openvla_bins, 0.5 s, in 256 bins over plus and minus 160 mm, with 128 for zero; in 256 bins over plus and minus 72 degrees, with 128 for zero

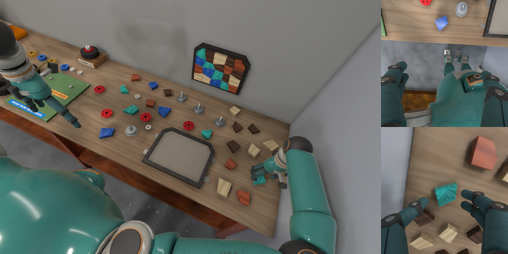R 292 195 714, -8 57 82, -100 -8 -4, 58, tips 0 -38 145, 12 37 146, -12 37 146. L -397 -37 534, -7 58 81, 91 37 -18, 126, tips 0 75 145, 12 -74 147, -12 -74 147. Base. Camera 1610, 7 -58 -81

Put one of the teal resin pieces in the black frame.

125 134 135 128 127 127 113 128 130 128 128 125 128 128 125 128 128 128 128 128 128 128 255 128 128 128 128 128 128 128 128 128 128 128 128
